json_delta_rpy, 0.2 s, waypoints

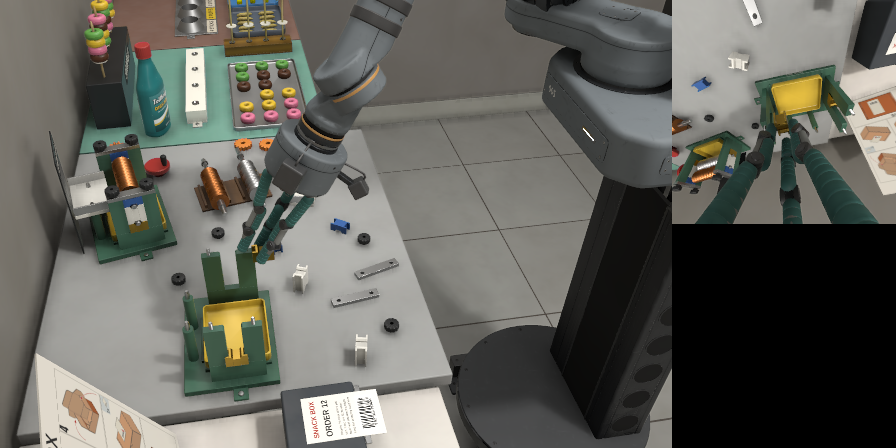R 646 104 156, 47 1 -88, -47 85 -23, 22. Base. Camera 649 866 821, -12 -76 -64, -99 16 0

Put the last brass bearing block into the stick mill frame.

{"arm": {"position": {"x": 36.9, "y": -23.2, "z": 10.5}, "rotation": {"roll": 0.0, "pitch": 0.0, "yaw": -1.2}, "grip": 0.16}, "base": {"forward": 0.0, "left": 0.1, "turn_left": 0.0}}
